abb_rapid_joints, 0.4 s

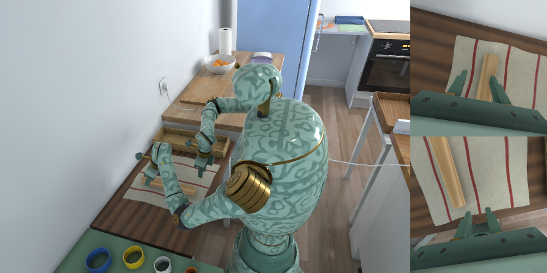R joints 79 23 -91 130 104 -121 147, 335 -56 896, 15 -1 -99, -1 -100 1, 31. L joints 48 2 -45 90 53 -122 88, 561 34 875, 44 1 -90, 1 -100 0, 51. Torso joints 306. Base. Camera -6 738 1754, 29 -74 -60, -94 -33 -5
T_ROB_R: MoveAbsJ [79.4,23.2,-90.7,129.7,104.3,-121.1,147.1], vmax, fine, tool0;
T_ROB_R: g_MoveTo 31.1;
T_ROB_L: MoveAbsJ [48.1,2.3,-44.5,90.4,53.2,-122.3,87.5], vmax, fine, tool0;
T_ROB_L: g_MoveTo 50.8;
Set_torso [306.3];
Set_base [0.0,0.0,0.0];

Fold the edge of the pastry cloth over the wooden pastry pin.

T_ROB_R: MoveAbsJ [77.7,5.2,-92.4,113.9,102.1,-120.1,149.1], vmax, fine, tool0;
T_ROB_R: g_MoveTo 27.0;
T_ROB_L: MoveAbsJ [53.0,7.9,-45.3,81.6,47.8,-103.9,75.4], vmax, fine, tool0;
T_ROB_L: g_MoveTo 38.8;
Set_base [0.0,-0.1,0.0];
